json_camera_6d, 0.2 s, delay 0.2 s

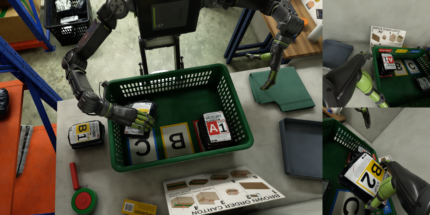R -99 66 888, 35 52 78, 92 -3 -39, 96, tips 15 -17 119, 21 119 114, 4 117 118, -13 115 117, -28 112 97. L 392 -149 897, -71 38 59, -30 -93 23, 96, tips 15 33 110, 21 -126 111, 4 -126 112, -12 -127 108, -29 -120 89. Base. Camera 1087, -1 -41 -91
{"right": {"position": [-0.099, 0.066, 0.888], "rotation": [0.180, -0.855, 0.486, 0.920, -0.029, -0.391], "gripper": 0.096, "thumb": [0.015, -0.017, 0.119], "index": [0.021, 0.119, 0.114], "middle": [0.004, 0.117, 0.118], "ring": [-0.013, 0.115, 0.117], "little": [-0.028, 0.112, 0.097]}, "left": {"position": [0.392, -0.149, 0.897], "rotation": [-0.638, 0.010, -0.770, -0.297, -0.926, 0.234], "gripper": 0.096, "thumb": [0.015, 0.033, 0.110], "index": [0.021, -0.126, 0.111], "middle": [0.004, -0.126, 0.112], "ring": [-0.012, -0.127, 0.108], "little": [-0.029, -0.120, 0.089]}, "base": [0.000, 0.000, 0.000]}

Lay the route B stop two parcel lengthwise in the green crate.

{"right": {"position": [-0.012, 0.098, 0.937], "rotation": [-0.024, -0.872, 0.489, 0.980, -0.116, -0.161], "gripper": 0.096, "thumb": [0.015, 0.011, 0.124], "index": [0.021, 0.110, 0.118], "middle": [0.004, 0.108, 0.120], "ring": [-0.012, 0.107, 0.120], "little": [-0.029, 0.113, 0.097]}, "left": {"position": [0.392, -0.150, 0.897], "rotation": [-0.638, 0.010, -0.770, -0.297, -0.926, 0.234], "gripper": 0.096, "thumb": [0.015, 0.033, 0.110], "index": [0.021, -0.126, 0.111], "middle": [0.004, -0.126, 0.112], "ring": [-0.012, -0.127, 0.108], "little": [-0.030, -0.122, 0.086]}, "base": [0.000, 0.000, 0.000]}
